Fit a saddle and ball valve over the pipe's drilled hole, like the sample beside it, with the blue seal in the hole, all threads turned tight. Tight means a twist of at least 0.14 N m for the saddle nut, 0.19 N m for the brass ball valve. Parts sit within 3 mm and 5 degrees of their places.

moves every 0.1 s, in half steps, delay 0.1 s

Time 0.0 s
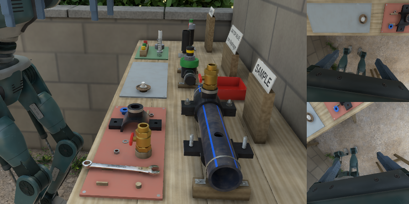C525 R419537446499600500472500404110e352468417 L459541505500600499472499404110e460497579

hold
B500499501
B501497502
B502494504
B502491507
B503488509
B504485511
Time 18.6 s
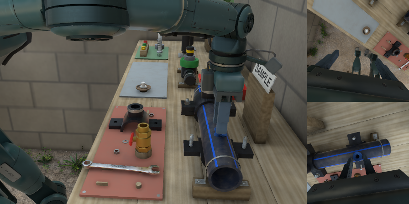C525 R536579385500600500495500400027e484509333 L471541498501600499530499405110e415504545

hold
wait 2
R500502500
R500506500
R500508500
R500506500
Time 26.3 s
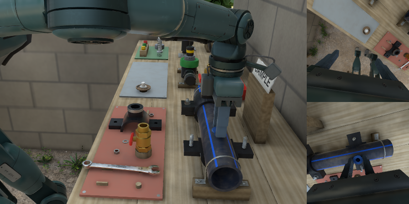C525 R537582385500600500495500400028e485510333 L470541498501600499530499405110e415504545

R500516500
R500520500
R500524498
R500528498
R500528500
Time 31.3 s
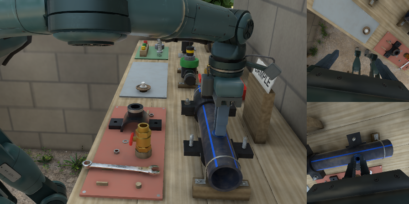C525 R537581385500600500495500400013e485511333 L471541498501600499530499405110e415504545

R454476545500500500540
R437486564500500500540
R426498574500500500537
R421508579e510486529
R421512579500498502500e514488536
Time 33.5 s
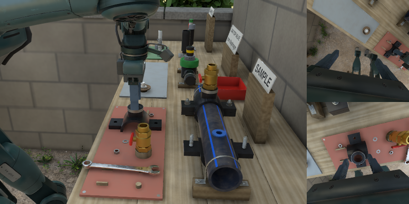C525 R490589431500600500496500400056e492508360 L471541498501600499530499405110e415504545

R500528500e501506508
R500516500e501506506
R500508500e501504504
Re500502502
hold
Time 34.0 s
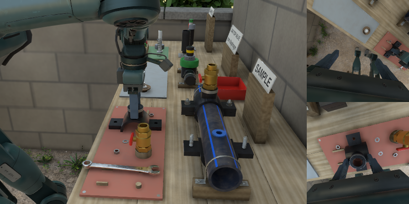C525 R490594430500600501496501400056e492510361 L471541498501600499530499405110e415504545

R500500500500500500477
hold
hold
hold
hold
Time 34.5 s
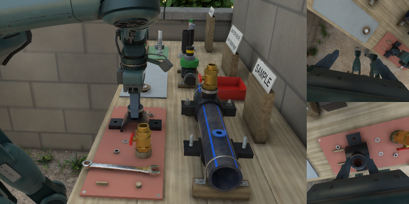C525 R490594430500600501496501400043e493510361 L471541498501600499530499405110e415504545

hold
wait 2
R500482500
R503462495
R519438481
R539424462
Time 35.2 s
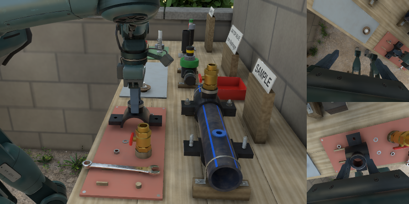C525 R490589430500600501496501400042e492509360 L471541498501600499530499405110e415504545

R556428445
R569440433
R576454426
R579464423
R581472421498502498500e481496452
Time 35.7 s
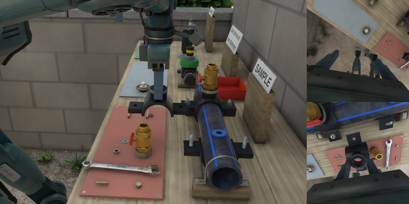C525 R507573414500600501496501400042e488503344 L471541498501600499530499405110e415504545

R581478421e482498458
R581484419e487504468
R581490421e490508475
R574498426e493510483
R563504438e499514490
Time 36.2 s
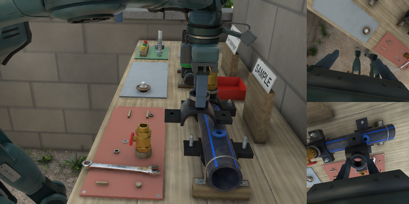C525 R528569393500600500495500400042e483504333 L471541498501600499530499405110e415504545

R544510457e501512496
R527512476e502506500
R511510490500502500500
hold
hold
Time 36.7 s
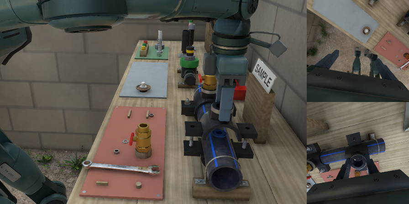C525 R537571384500600500494500400042e483507332 L471541498501600499530499405110e415504545

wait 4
R500500500
R500504500
R500506502
R500508502
R500508500
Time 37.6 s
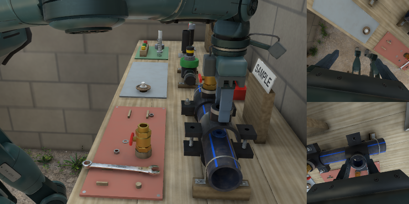C525 R537572385500600500494500400042e484507332 L471541498501600499530499405110e415504545

R500508500
R500506500
R500506500
R500508500
R500510500
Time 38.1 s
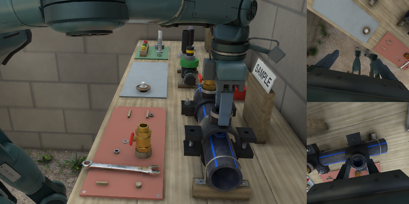C525 R537574385500600500494500400042e484508332 L471541498501600499530499405110e415504545

R500510500
R500510500
R500510500
R500510500
R500510500
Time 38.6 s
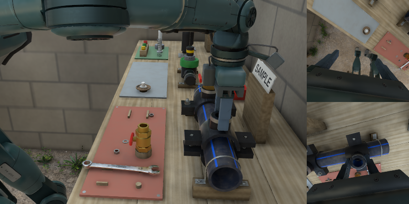C525 R537577385500600500494500400042e484509332 L471541498501600499530499405110e415504545

R500510500
R500510500
R500510500
R500508500
R500506500
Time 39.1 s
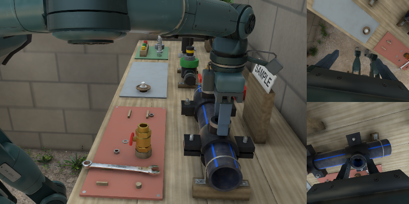C525 R537580385500600500494500400042e484510333 L471541498501600499530499405110e415504545

R500506500
R500506500
hold
hold
R500500500
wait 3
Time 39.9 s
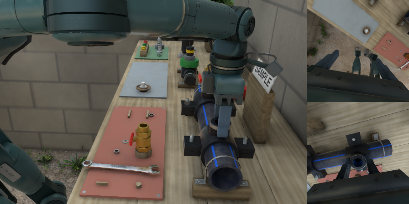C525 R537581385500600501494501400042e484511333 L471541498501600499530499405110e415504545

R500500500500500500514
hold
hold
hold
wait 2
R500488500
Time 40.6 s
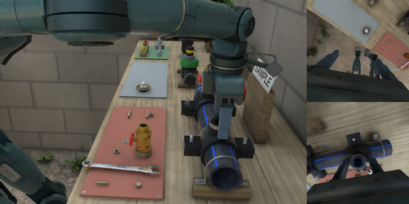C525 R537581385500600501494501400056e484511333 L471541498501600499530499405110e415504545

R496474501498498500500
R483460511498492498500
R465458523500484500500
R441474539500478500500
R423500552500474500469
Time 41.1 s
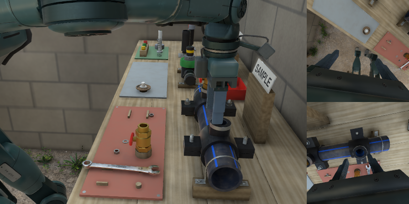C525 R532573388500600500502500400056e483508332 L471541498501600499530499405110e415504545

R418522559500470500500
R418536557500470500500e508502515
R421548554500470500500e511506519
R425558552500470502500e516514528
R431568549500470502500e519522532
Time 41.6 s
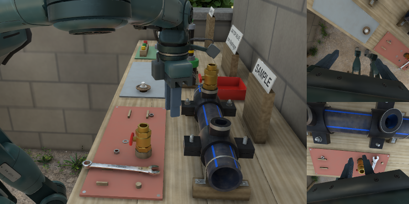C525 R511581403501600500529499404025e484508333 L471541498501600499530499405110e415504545

R440574541500470500500e520528535
R454574531500474500500e517530532
R471568521500480500500e514532526
R483552511500486500500e509524517
R493534505502492500500e503516508
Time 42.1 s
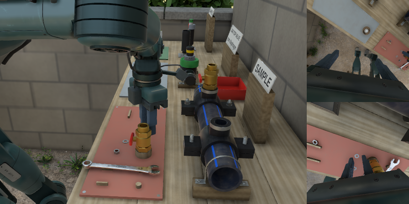C525 R498598411501600500549499413025e489515342 L471541498501600499530499405110e415504545

R498516502e500508502
R500504500500498502500
hold
R502498500500500500500
hold
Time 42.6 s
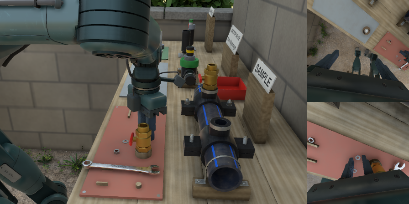C525 R498602412500600500552500415025e490517343 L471541498501600499530499405110e415505545

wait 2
R500504498
R500510498
R500514498
R500516500
R500514500
R500510502
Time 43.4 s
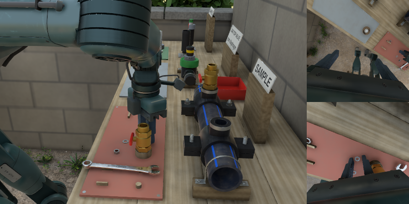C525 R498605411500600500552500415025e490518343 L471541498501600499530499405110e415505545

R500506502500500500475
hold
R500506500
hold
hold
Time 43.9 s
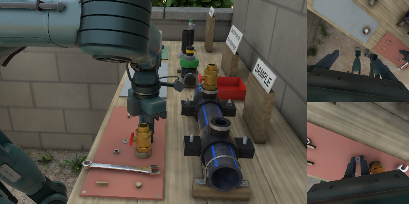C525 R497605411500600500552500415014e490518344 L471541498501600499530499405110e415505545

hold
R502492498500502500500
R504474497500504500500
R517444491500510500500
R532424483498516500500
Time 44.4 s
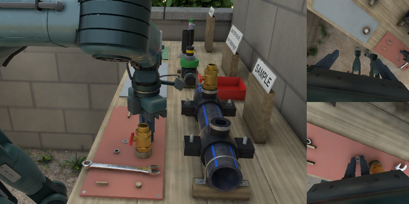C525 R498604411500600500552500414014e489517343 L471541498501600499530499405110e415505545

R551420474500522500500
R564426466500524500500
R571434461500524500500
R577442460500524500500e490476487
R583448459500524500500
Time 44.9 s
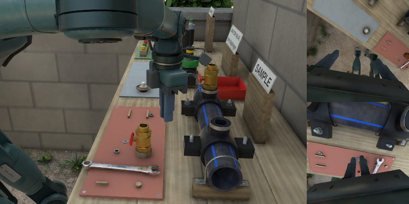C525 R509585405500600500536500407014e486510336 L471541498501600499530499405110e415505545

R585454457500524500500
R586462455498524500500
R588470452498526500500
R590484454500524500500
R590498454500522498500
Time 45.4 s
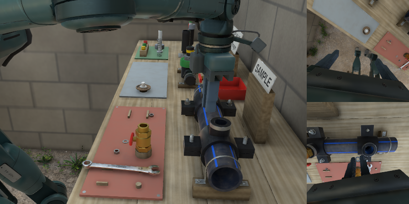C525 R532573394499600500515500401014e486507336 L471541498501600499530499405110e415505545

R575520460500520498500
R554536472500516498500
R530538485500512498500
R513530494
R502516500
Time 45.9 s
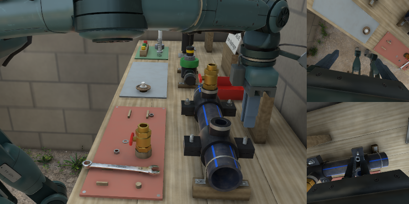C525 R551577384500600500495500400014e489512343 L471541498501600499530499405110e415505545

hold
hold
R500500500500502500500
hold
hold
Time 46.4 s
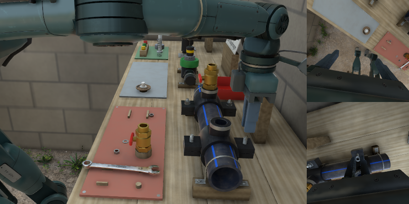C525 R551579383500600500494500400014e489513343 L471541498501600499530499405110e415505545

hold
R500502500
R498506500500498500500
R496510501
R498510500
R500510500
R500510500
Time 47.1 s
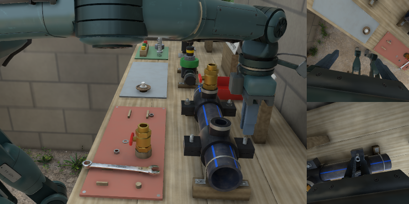C525 R551581384500600500495500400014e489514342 L471541498501600499530499405110e415505545

R500510500
R500510500
R500510500
R500508500
R500506500
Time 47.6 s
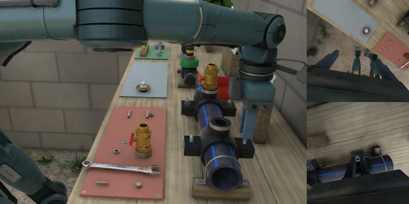C525 R551584384500600500495500400014e489515343 L471541498501600499530499405110e415505545

R500506500
R500508500
R500510500
R500510500
R500510500
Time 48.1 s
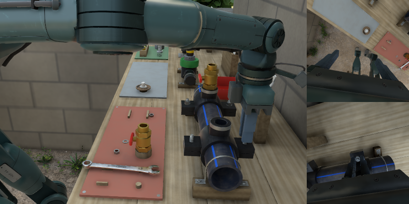C525 R551586383500600500495500400014e489516343 L471541498501600499530499405110e415505545

R500510500
R500510500
R500508500
R500506500
R500504500
